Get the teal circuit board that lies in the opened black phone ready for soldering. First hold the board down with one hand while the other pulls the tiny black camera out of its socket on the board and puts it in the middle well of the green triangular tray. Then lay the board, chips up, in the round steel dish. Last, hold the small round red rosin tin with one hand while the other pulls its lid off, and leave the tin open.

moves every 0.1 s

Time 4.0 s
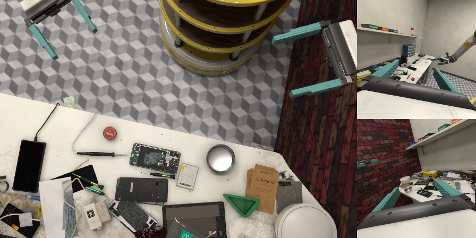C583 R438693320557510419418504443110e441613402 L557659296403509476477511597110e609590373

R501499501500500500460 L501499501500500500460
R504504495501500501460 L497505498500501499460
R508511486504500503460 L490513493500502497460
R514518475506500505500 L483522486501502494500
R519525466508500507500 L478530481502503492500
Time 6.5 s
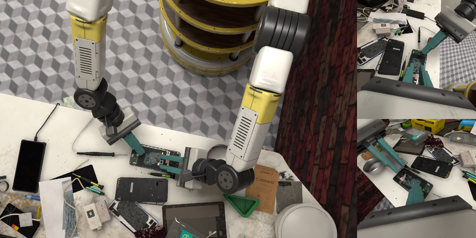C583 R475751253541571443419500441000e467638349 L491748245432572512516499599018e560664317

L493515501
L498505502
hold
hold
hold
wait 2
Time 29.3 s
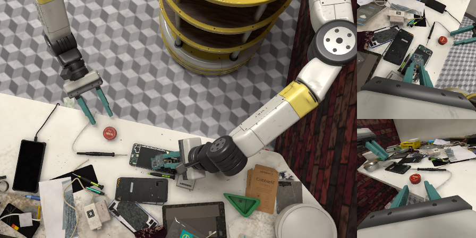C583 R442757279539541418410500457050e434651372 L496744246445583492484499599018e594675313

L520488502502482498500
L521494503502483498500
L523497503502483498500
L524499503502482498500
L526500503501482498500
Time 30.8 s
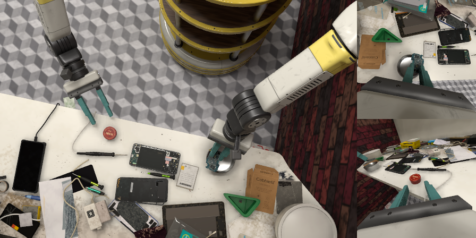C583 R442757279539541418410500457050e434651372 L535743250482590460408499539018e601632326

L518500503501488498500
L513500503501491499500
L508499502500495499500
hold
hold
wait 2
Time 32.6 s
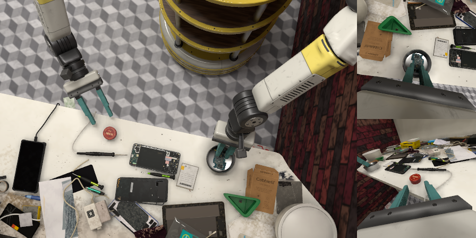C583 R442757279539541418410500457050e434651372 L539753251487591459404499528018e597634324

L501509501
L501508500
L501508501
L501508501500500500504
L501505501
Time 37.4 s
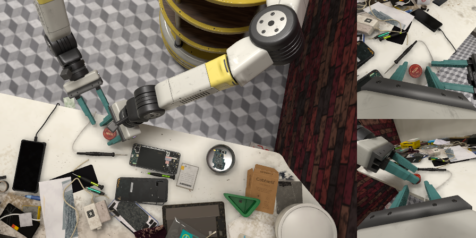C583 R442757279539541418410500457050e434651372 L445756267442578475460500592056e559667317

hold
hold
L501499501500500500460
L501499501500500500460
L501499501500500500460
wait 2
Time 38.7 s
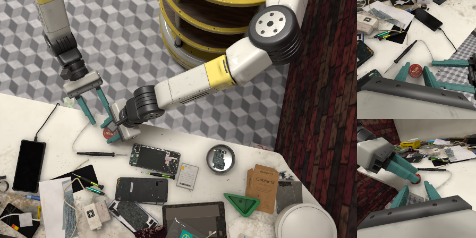C583 R442757279539541418410500457050e434651372 L445756268443578475460500592042e559667317

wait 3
L502494501
L502489501
L501487501
L501490501
L501493501
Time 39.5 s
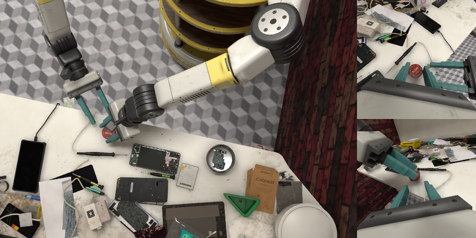C583 R442757279539541418410500457050e434651372 L445752268443578475460500592042e560665317

hold
hold
hold
R505500494
R509500488
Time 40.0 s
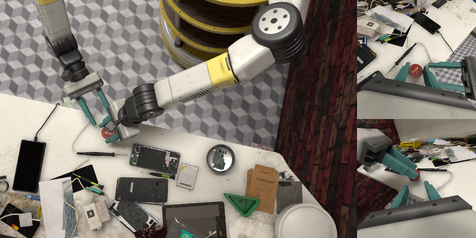C583 R443757277539541418410500457050e434651371 L445752268443578475460500592042e560665317

R511500486
R509499488
R507499490499500500500
R506499490
R506499490
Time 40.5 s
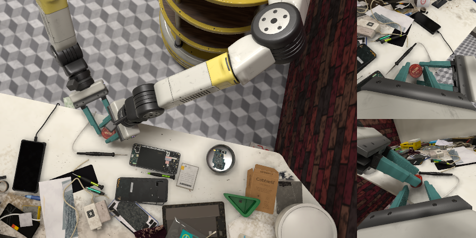C583 R446758271539540417410500457050e436653368 L445752268443578475460500592042e560665317

R506499492
R503499496
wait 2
R501499501500500500460
R501499501500500500460
R501499501500500500460
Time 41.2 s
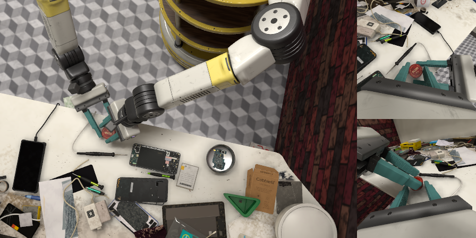C583 R447758269539540417410500457050e437654367 L445752268443578475460500592042e560665317

hold
R502498501500500500490
R502498501500500501490
R502499501500500501490 L501499500
hold
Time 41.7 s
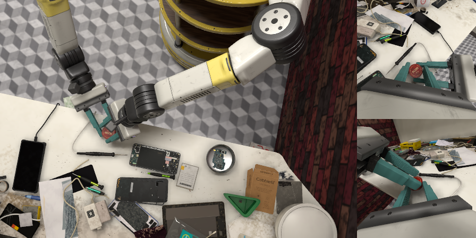C583 R447758269539541417410500457040e437653367 L446752268442578475460499592042e560665317

hold
R501498501500499500500
hold
hold
R502499501 L501499501499500501500
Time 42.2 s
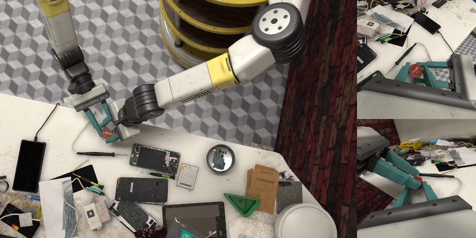C583 R447758269539541418410500457040e437653367 L445752268443578475460499592042e560665317

hold
hold
R501499501500500500500
hold
L501495501
L501490501
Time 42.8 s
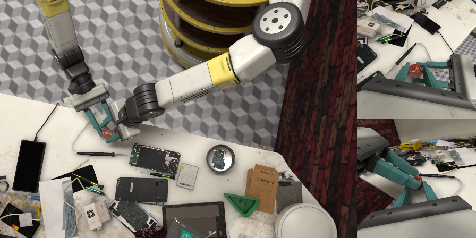C583 R448757269540540417410500457040e437654367 L446751267442578475460500592042e560664317

L500486501
L500484501
L503487501
L502490501
L501493501
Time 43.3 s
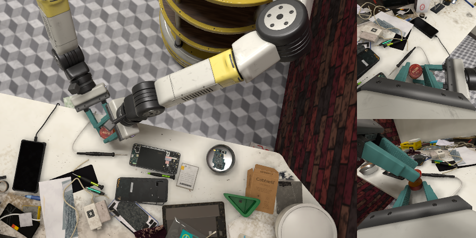C583 R447758269540541418410500457040e437654367 L445745267442577475460500592042e561661318

hold
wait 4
L501500501
hold
hold
hold
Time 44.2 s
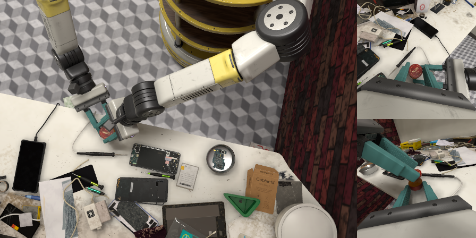C583 R447758269540541418410500457040e437654367 L445745267442577475460500592042e561661318

R502500501506500503509 L513499503500500500509
R502501501513500506500 L527500506
R503501500516500508500 L538501507500500500500
R501501500516500508500 L540505508
R500501500516500508500 L530517507
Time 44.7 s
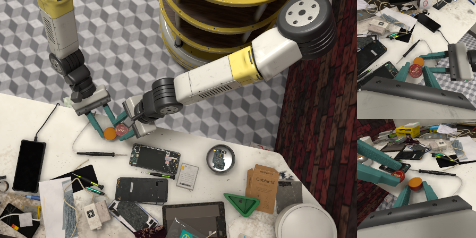C583 R448759269535561429410500457041e446644362 L459746270442577474460500591043e572654317

R500500500517500508500 L517526505500500499500
R501501501517500508500 L508526503
R501501501516500509500 L504521502
R501501502516500508500 L502514501
R500500502516500508500 L501509501
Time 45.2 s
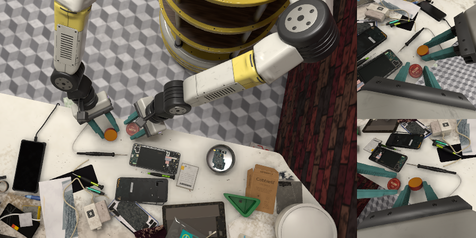C583 R447760269524584451410500456041e465636351 L464758271443578475460500592043e572657316

R500502504517500508509
R500502504517501508500
R500502503516501508500
R500503503516500508500
R500504503516500508500
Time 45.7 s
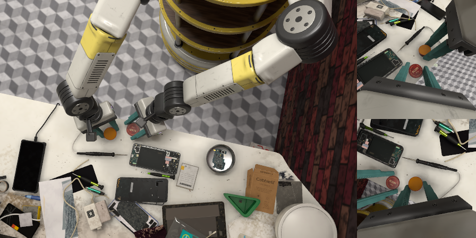C583 R447761270510597479410500457042e486642339 L464760271443578475460500591043e572658316

R500503502514500507510 L501500501500500500510
R501501502508500504507 L501500502500500500506
hold
L500498502
R501500502500500500500
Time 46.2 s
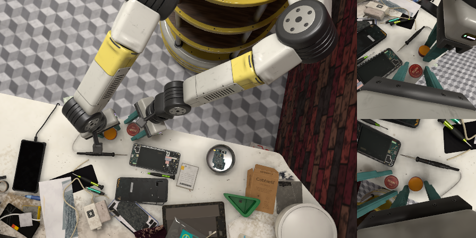C583 R447761270504600492410500457048e492648335 L464760271443578475460500591049e572658316

R500500501
hold
L501500501
hold
hold
hold
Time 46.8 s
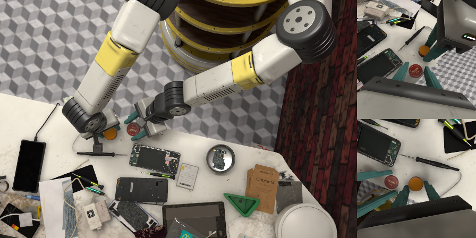C583 R447761270504600492410500457048e492648335 L464760271443578475460500591049e572658316

R500490501 L501488502
R500481502499500500512 L503476503500500500511
R499475505496500498500 L511469506
R497475509493500497500 L520468510500500501500
R495476513490500495500 L528467514
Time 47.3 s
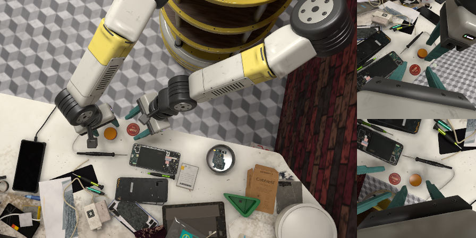C583 R446752272506599487410500457060e490639339 L469748273443578475459500591060e578648318

R495478515487500494500 L533467516499500501500
R492479517485500493500 L529473514
R493479517485500493500 L521482511e523488505
R493480517486500493500 L511491506e515500500
R494481515488500493500 Le505503499
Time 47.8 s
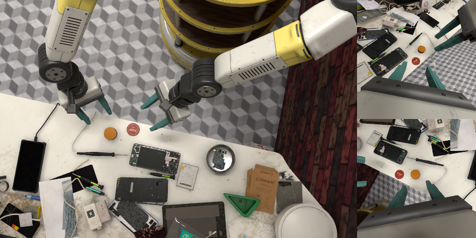C583 R442741281518591462410499457060e475621356 L481736278442577474459501591060e590635323

R494485512490500495500
R497490509493500496500
R500494505
hold
hold
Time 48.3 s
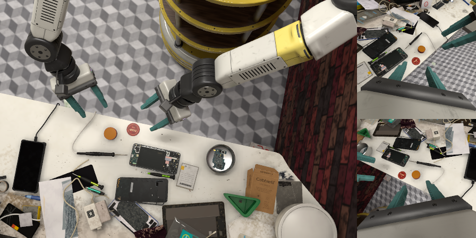C583 R440737284523585452410500457060e468617363 L481736278442577474459500591060e590635323

hold
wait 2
R500499501
R500499501499500500500
hold
R501499501
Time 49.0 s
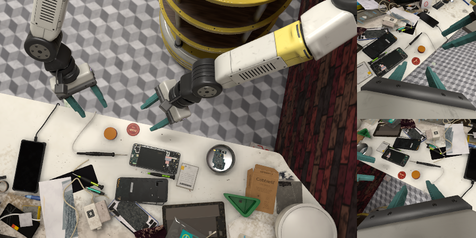C583 R440737284523585452410500457060e468617363 L481736278442577474459500591060e590635323

hold
hold
hold
hold
hold
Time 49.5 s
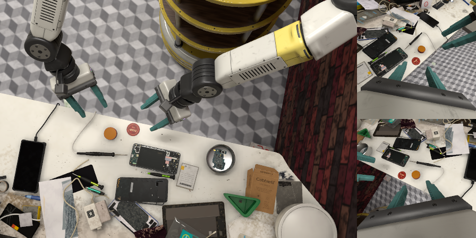C583 R440737284523585452410500457060e468617363 L481736278442577474459500591060e590635323

hold
hold
hold
hold
hold
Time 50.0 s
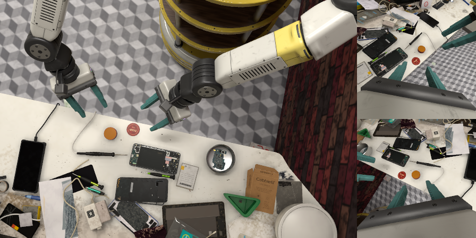C583 R440737284523585452410500457060e468617363 L481736278442577474459500591060e590635323

done
